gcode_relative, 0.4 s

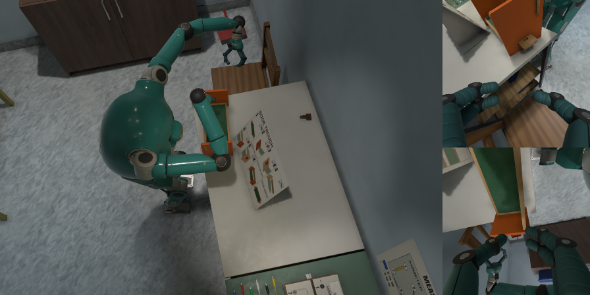R 303 147 265, 2 47 -88, -100 2 -1, 29, tips 0 -24 145, 12 22 146, -12 23 147. L 444 468 124, -15 -67 -72, -84 48 -27, 52, tips 0 35 132, 12 -34 133, -12 -34 133. Base. Camera 483 -851 1827, -5 43 -90, 100 1 -6

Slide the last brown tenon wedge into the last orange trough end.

T1 G91 G1 X0.0 Y0.0 Z0.0 A0.0 B0.0 C0.0 S29.1
T2 G91 G1 X0.0 Y0.0 Z0.0 A0.0 B0.0 C0.0 S52.1
M100 (base) 9.3 7.3 -11.4
